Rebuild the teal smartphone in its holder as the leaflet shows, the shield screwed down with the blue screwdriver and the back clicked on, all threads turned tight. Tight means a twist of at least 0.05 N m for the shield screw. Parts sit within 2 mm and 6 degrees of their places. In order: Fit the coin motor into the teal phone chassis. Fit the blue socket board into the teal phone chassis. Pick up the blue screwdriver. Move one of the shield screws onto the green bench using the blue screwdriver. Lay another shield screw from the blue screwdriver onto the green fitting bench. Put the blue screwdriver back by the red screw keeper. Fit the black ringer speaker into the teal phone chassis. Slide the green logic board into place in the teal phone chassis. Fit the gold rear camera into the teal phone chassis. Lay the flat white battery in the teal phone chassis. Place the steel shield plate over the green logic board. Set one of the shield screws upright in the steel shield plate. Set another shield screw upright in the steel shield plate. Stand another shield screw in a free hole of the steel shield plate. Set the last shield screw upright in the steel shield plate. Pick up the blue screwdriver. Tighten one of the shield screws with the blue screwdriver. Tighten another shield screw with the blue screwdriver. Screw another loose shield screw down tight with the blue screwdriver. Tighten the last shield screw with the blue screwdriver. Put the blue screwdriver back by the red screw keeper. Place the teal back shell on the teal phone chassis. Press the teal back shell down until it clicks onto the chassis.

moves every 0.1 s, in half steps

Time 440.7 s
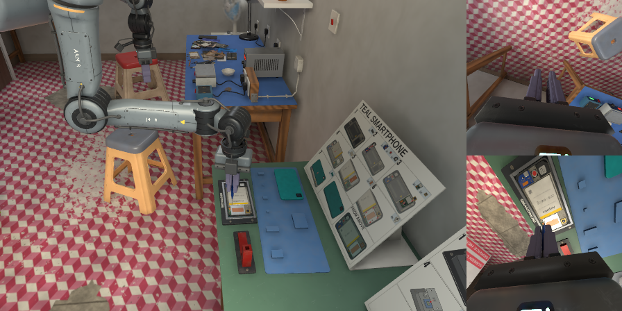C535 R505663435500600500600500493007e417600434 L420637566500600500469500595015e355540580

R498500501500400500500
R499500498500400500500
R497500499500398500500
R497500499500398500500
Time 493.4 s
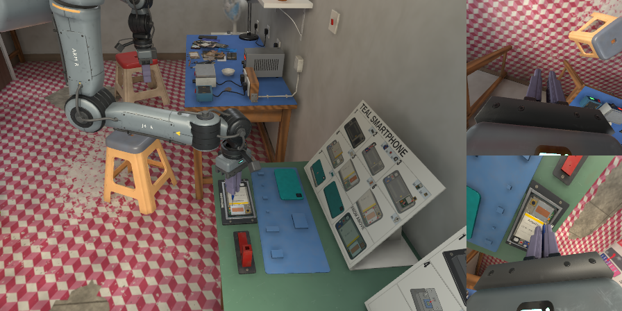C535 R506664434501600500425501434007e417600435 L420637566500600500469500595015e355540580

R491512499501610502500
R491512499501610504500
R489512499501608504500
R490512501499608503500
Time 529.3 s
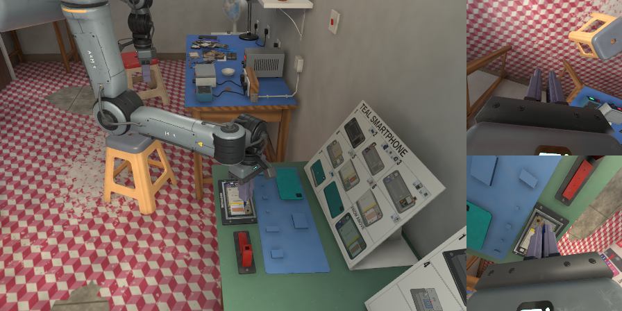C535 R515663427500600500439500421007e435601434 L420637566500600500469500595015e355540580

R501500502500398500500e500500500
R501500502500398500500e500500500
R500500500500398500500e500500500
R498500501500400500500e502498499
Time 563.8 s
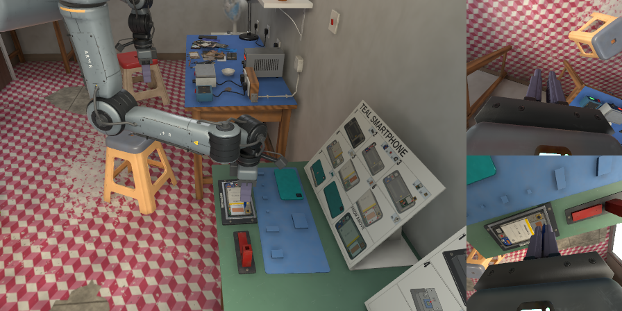C535 R515664427500600500487500401007e431601433 L420637566500600500469500595015e355540580

R491514499501600502500
R491514499501600502500
R491514499501600502500
R491514499501600502500
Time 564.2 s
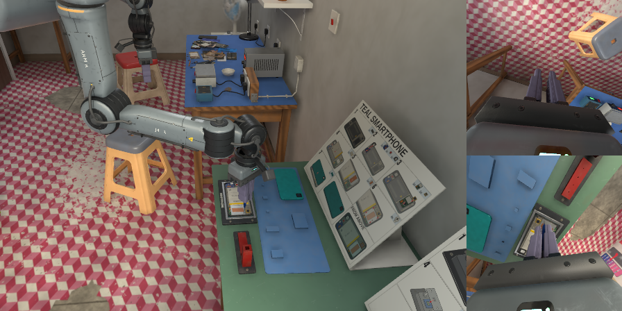C535 R514664426501600500423501437007e427601435 L420637566500600500469500595015e355540580

R491514499501602502500
R491514499501602502500
R492514501501600502500
R492514501499600503500
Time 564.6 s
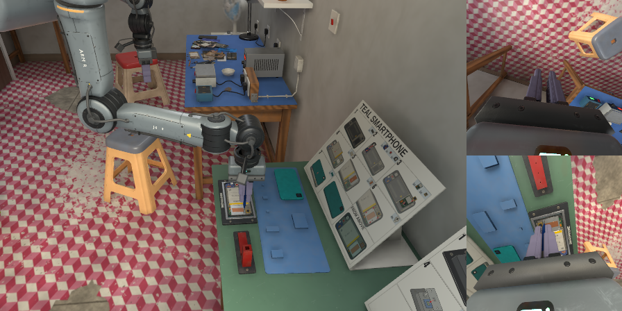C535 R514664426501600500400501507007e424601436 L420637566500600500469500595015e355540580

R492514501501602502500
R490514501501602502500
R490514501501602502500
R490514501501598502500
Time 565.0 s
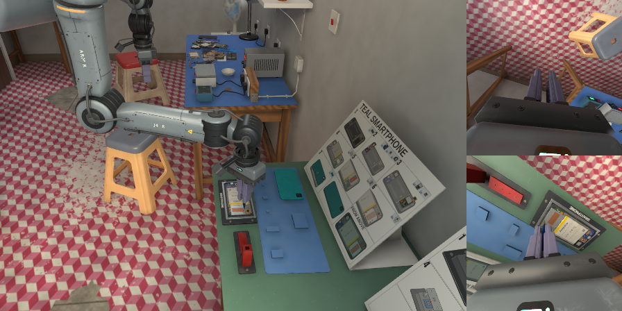C535 R514664426501600500433501575007e423601436 L421637566500600500469500595015e355540580

R492514503501588502500
R492514503501572502500
R492514503501554502500
R492514503501536502500
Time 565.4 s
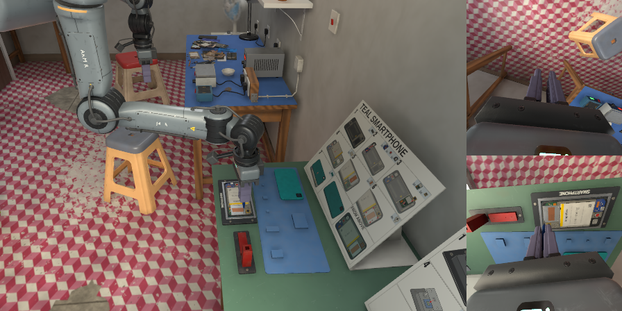C535 R514664427501600500482500598007e424601435 L421637566500600500469500595015e355540580

R492514503501518502500
hold
hold
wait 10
R496508501
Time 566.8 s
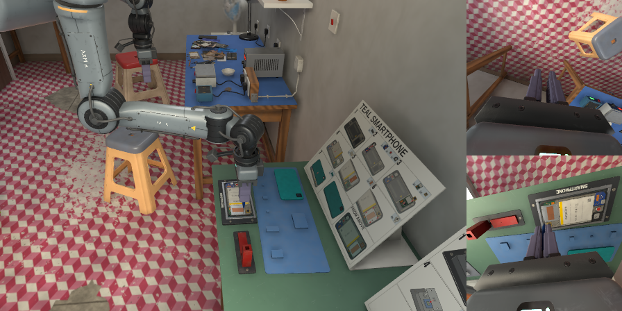C535 R514664427501600500489500599007e424601435 L420637566500600500469500595015e355540580

R500502500
R500498500
R500496500501498502500
R502496499500488500500
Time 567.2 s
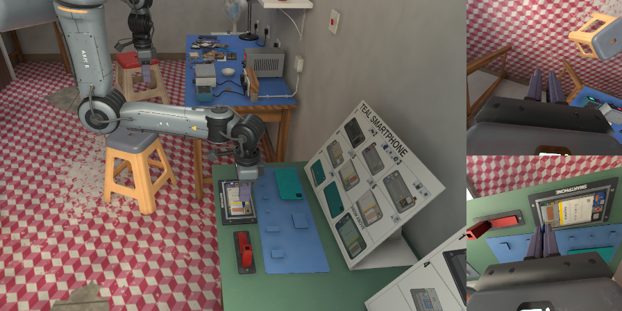C535 R514664427500600500489500599007e425601435 L420637566500600500469500595015e355540580

R502498499500476500500
R500500500500460500500
R500500500500446500500
R500500500500432500500
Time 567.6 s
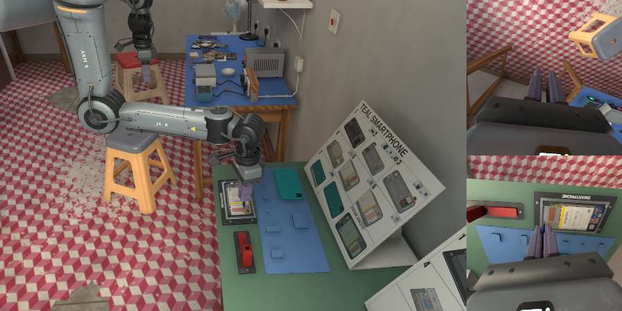C535 R514663427500600500461500592007e424601435 L420637566500600500469500595015e355540580

R500500500500420500500
R502500499500420500500
R502500499502422499500
R502500499502424499500
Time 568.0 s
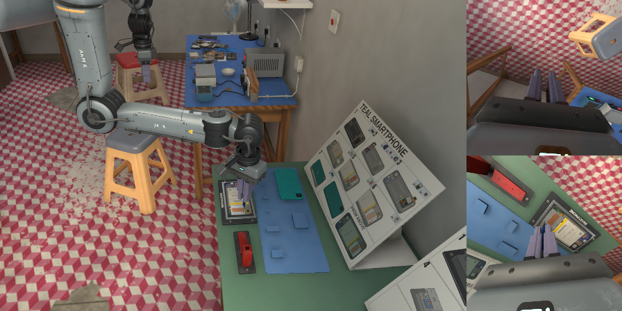C535 R514663426500600500415500553007e424601436 L420637566500600500469500595015e355540580

R500500500500424500500
R500500500500424500500
R501500497500426500500
R502500499500428500500
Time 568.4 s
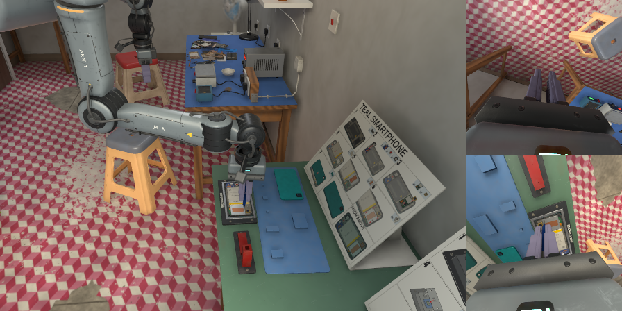C535 R514663426500600500400500497007e425601436 L420637566500600500469500595015e355540580

R502500499500434500500
R501500502500450500500
R501500502500468500500
R500500500502484499500
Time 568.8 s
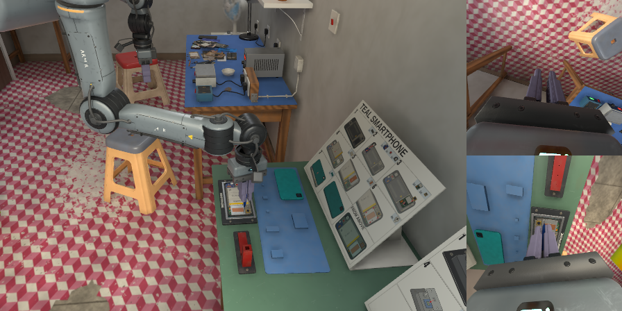C535 R514663426500600500409500458007e427601435 L420637566500600500469500595015e355540580

hold
R500502500500500500500
hold
hold
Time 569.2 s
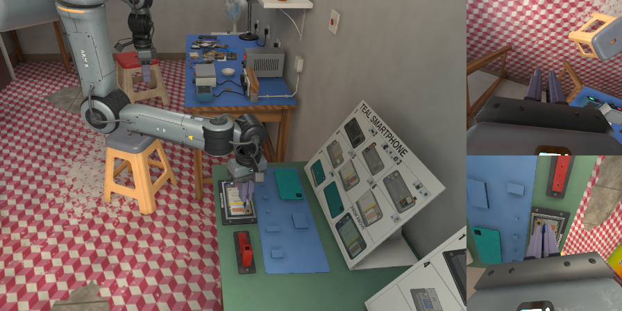C535 R514663426500600500410500456007e427601436 L420637566500600500469500595015e355540580

hold
R500504500
hold
R500502500
R500502500
R498502501
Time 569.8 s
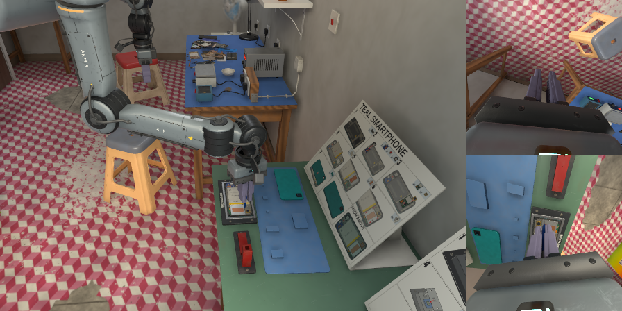C535 R514664426500600500410500456007e427601435 L420637566500600500469500595015e355540580

R496506501
R494508500500502500500
R494510500500512500500
R492512501501524502500
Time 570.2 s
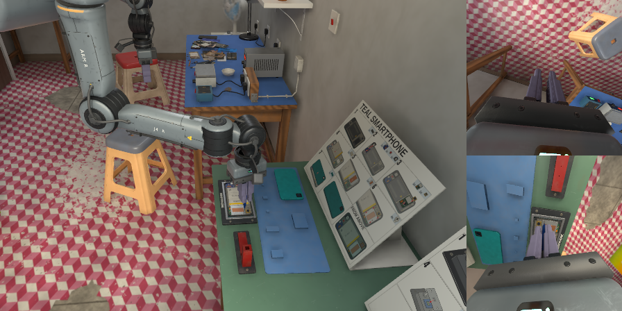C535 R514664426501600500408501460007e426601435 L420637566500600500469500595015e355540580

R492514501501540502500
R492514501499556503500
R492514501499570503500
R492512501501580502500
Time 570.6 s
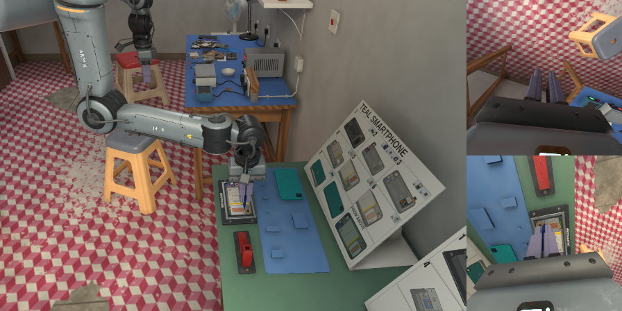C535 R514664426500600499400500499007e425601435 L420637566500600500469500595015e355540580

R492512501501584502500
R492512501501580502500
R492512501501578502500
R492512503501580502500
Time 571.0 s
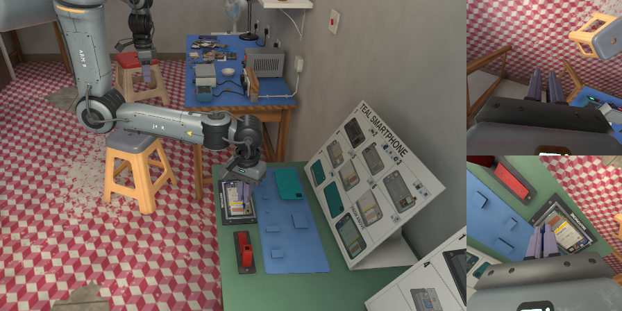C535 R514664426500600500417501556007e424601435 L420637566500600500469500595015e355540580

R492512503501580502500
R492512503501578502500
R492512503503574501500
R492512503501568502500
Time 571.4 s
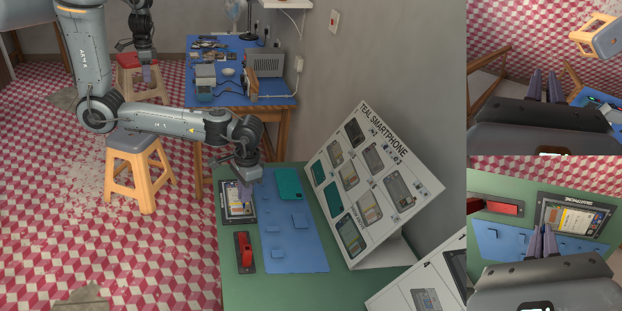C535 R514664426501600500462500593007e424601436 L420637566500600500469500595015e355540580

R492512503501552502500
R492512503501534502500
R492512503501518502500
hold
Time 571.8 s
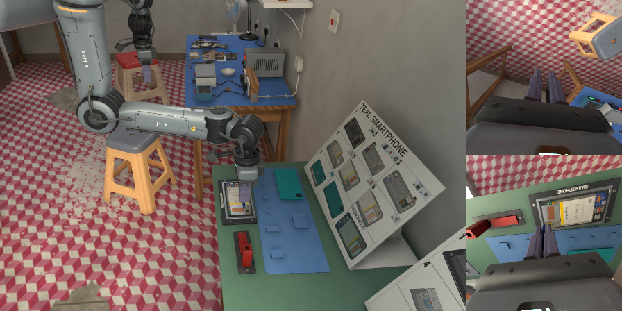C535 R514664426501600499489501599007e424601435 L420637566500600500469500595015e355540580

hold
R496506501
R501500502
R501496502
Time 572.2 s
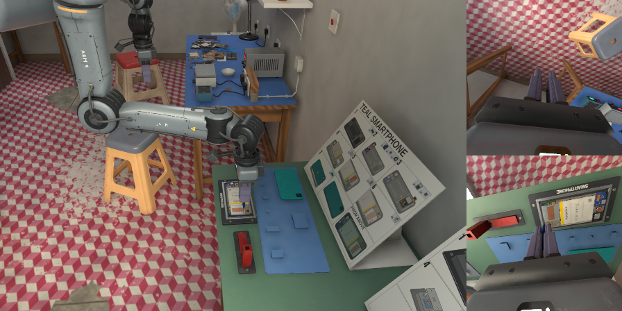C535 R514664426500600500489500599007e425601435 L420637566500600500469500595015e355540580

R501494502
R502496499500490500500
R502498499500476500500
R500500500500460500500
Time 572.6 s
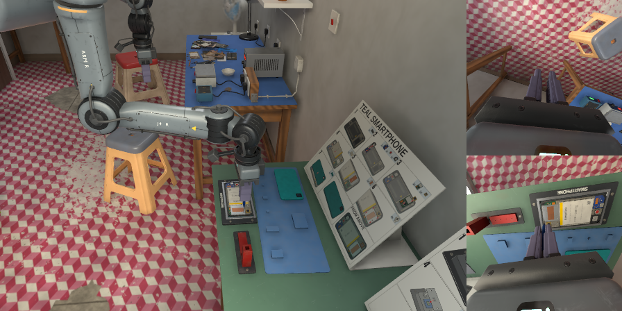C535 R514663427500600500481500598007e425601435 L420637566500600500469500595015e355540580

R500500500500444500500
R500500500500430500500
R501500497502422499500
R502500499502420499500
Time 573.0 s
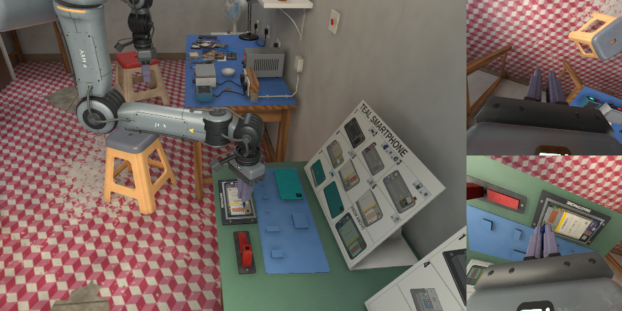C535 R514663426500600500435500576007e424601435 L420637566500600500469500595015e355540580

R502500499500422500500
R500500500500424500500
R499500498500424500500
R500500500500424500500
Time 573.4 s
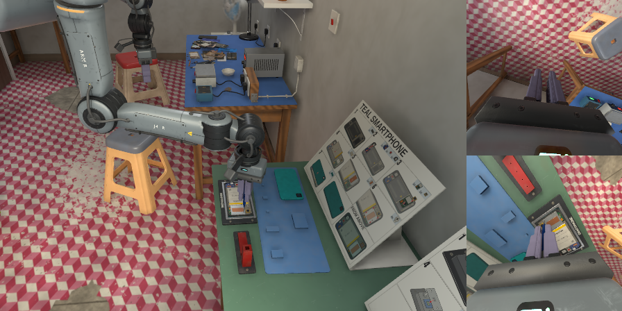C535 R514663427500600500403500526007e425601436 L420637566500600500469500595015e355540580

R502500499500424500500
R502500499500428500500
R502500499502434499500
R501500502502450499500
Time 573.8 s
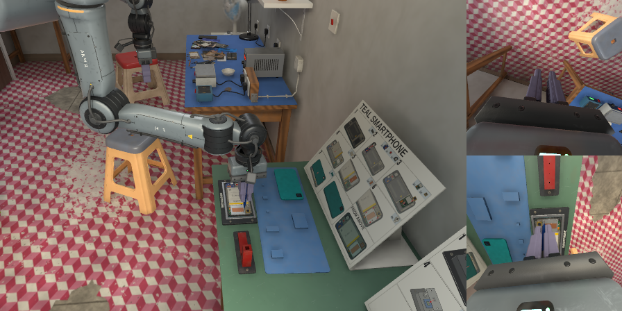C535 R514663426500600500404500470007e426601436 L420637566500600500469500595015e355540580

R501500502500468500500
R500500500500484500500
R499500498500496500500
hold
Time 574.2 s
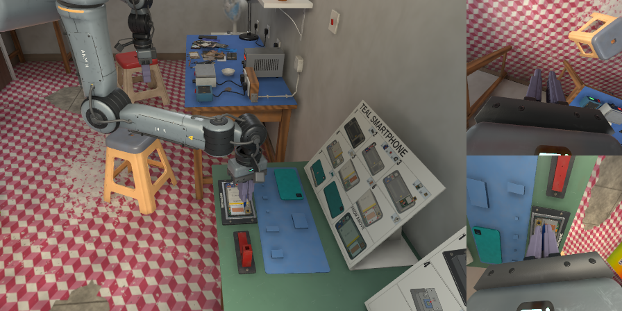C535 R514663426500600500410500456007e427601436 L420637566500600500469500595015e355540580

hold
R500502500
R500504500
R500504500
hold
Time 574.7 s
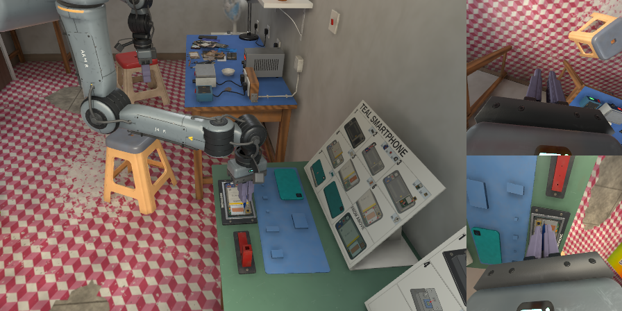C535 R514664426500600500410500456007e427601435 L420637566500600500469500595015e355540580

R500502500
hold
R498504501
R496508501500502500500
R494510500500512500500
R492512501500524500500
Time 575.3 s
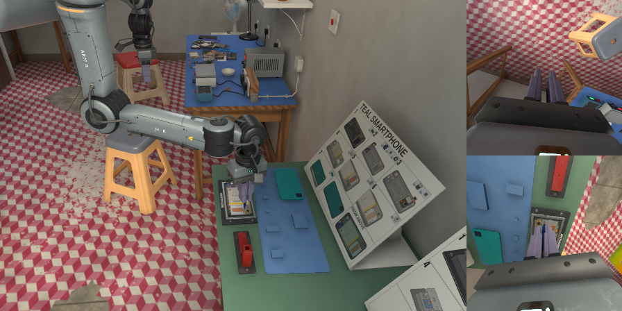C535 R514664426500600500408500460007e426601435 L420637566500600500469500595015e355540580

R492514501500540500500
R492514501501556502500
R492514501501570502500
R492514501499580503500
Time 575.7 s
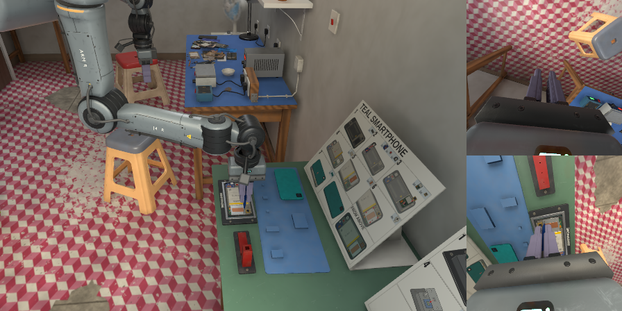C535 R514664426501600500400501499007e425601436 L421637566500600500469500595015e355540580

R492514503501582502500
R492514501501580502500
R491514503501580502500
R491514503501580502500
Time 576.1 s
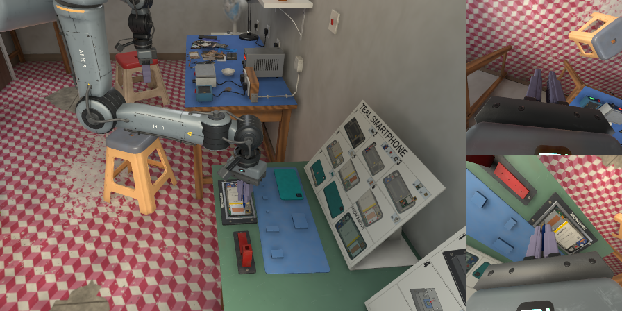C535 R514664426501600500418501557007e424601435 L420637566500600500469500595015e355540580

R492512503501578502500
R492512503503578501500
R492512503501576502500
R492512503501568502500
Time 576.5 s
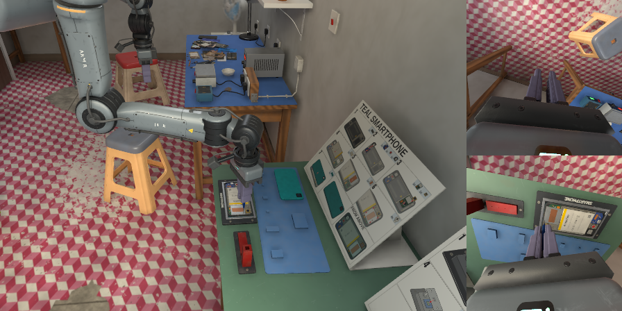C535 R514664426501600500462501593007e424601435 L420637566500600500469500595015e355540580

R494512502501552502500
R494512502501534502500
R494512502501518502500
hold
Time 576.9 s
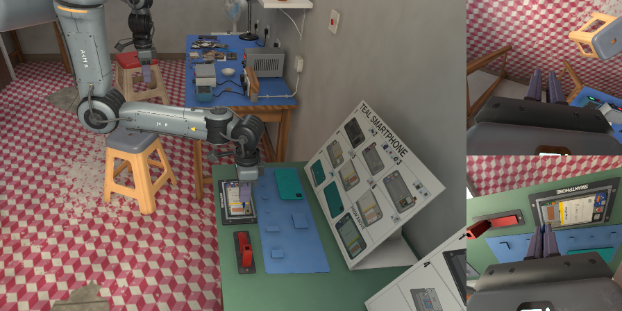C535 R514664427500600500489500599007e424601435 L420637566500600500469500595015e355540580

hold
R496506501
R501500502
R501496502
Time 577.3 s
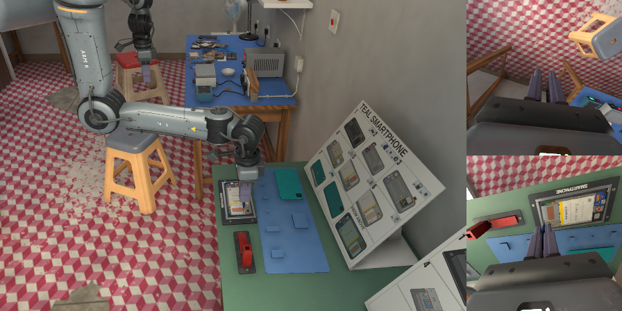C535 R514664427500600500490500599007e425601435 L420637566500600500469500595015e355540580

R501494502500498500500
R502496499500488500500
R500498500500476500500
R500498500502460499500
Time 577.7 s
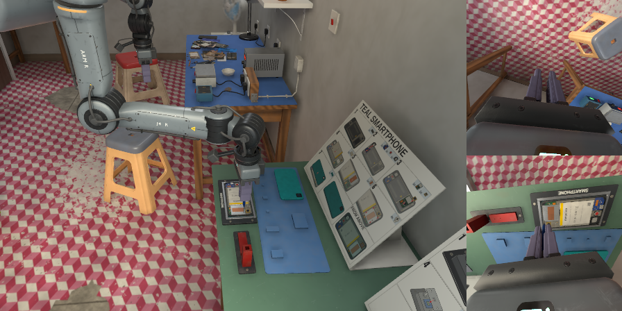C535 R514663427500600500476500597007e425601435 L420637566500600500469500595015e355540580

R500500500500446500500
R502500499500432500500
R501500497500420500500
R500500500500418500500
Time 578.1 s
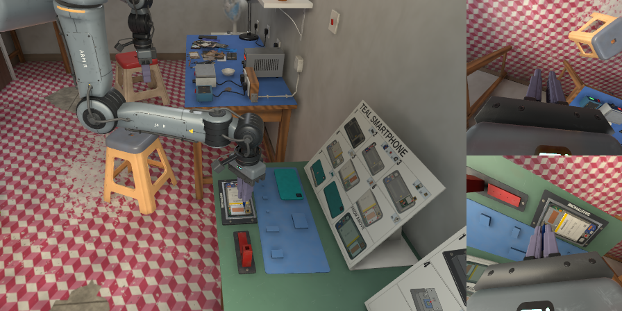C535 R514663427500600500429500570007e424601435 L420637566500600500469500595015e355540580

R500500500500422500500
R502500499502424499500
R502500499502424499500
R500502500500424500500
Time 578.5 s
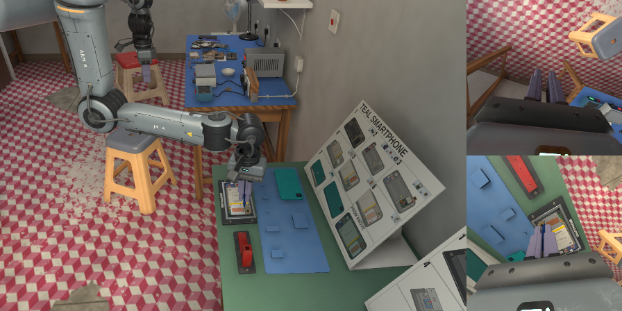C535 R514663427500600500402500518007e425601436 L420637566500600500469500595015e355540580

R500500500500426500500
R502500499500430500500
R502500499500434500500
R500500500500450500500
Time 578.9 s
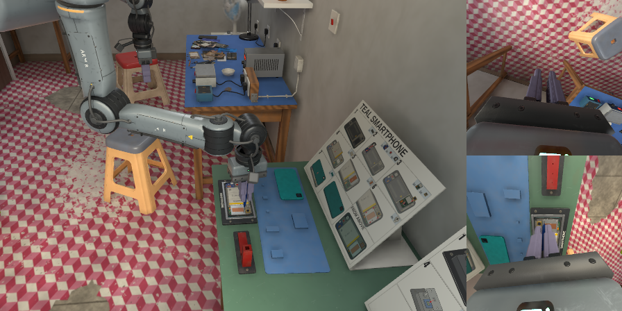C535 R514663426500600500406500466007e427601435 L420637566500600500469500595015e355540580

R500500500500468500500
R500500500500484500500
hold
hold
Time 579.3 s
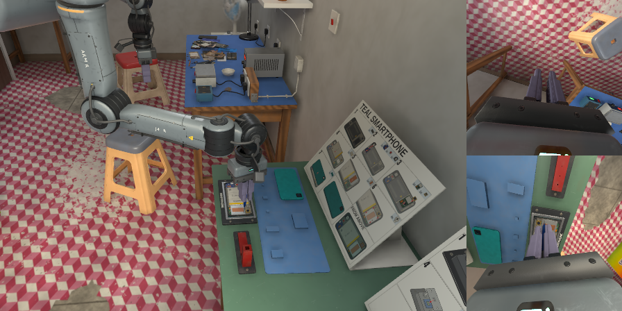C535 R514663426500600500410500456007e427601435 L420637566500600500469500595015e355540580

R501502502
R501504502
R500504500
R500504500
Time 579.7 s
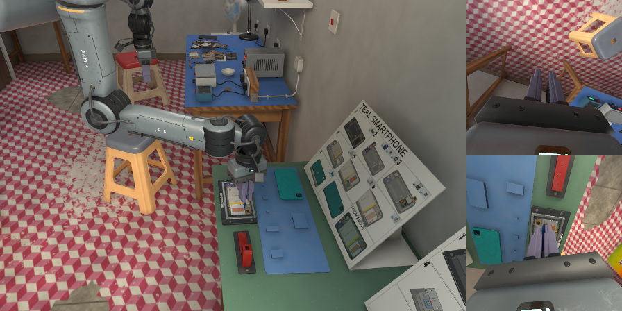C535 R514664427500600500410500457007e427601435 L420637566500600500469500595015e355540580

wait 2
R498506501
R496508501
R494510500500512500500
R492512501500524500500
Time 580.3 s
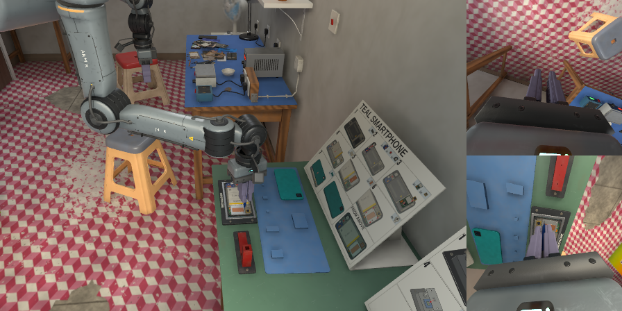C535 R514664427500600500408500460007e427601435 L420637566500600500469500595015e355540580

R492514501500540500500
R492514501501556502500
R492514501501572502500
R492514501501582502500
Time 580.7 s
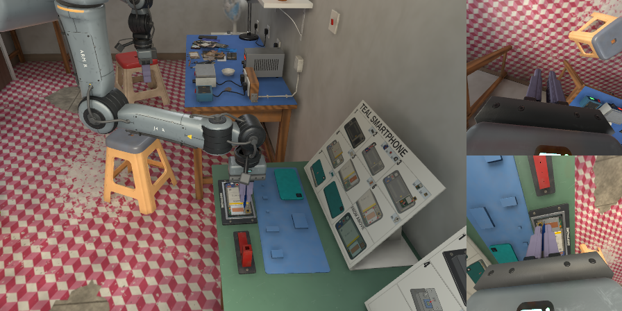C535 R514664427500600500400500499007e425601435 L421637566500600500469500595015e355540580

R492514501501582502500
R492514501501580502500
R492514503501580502500
R492514503501580502500
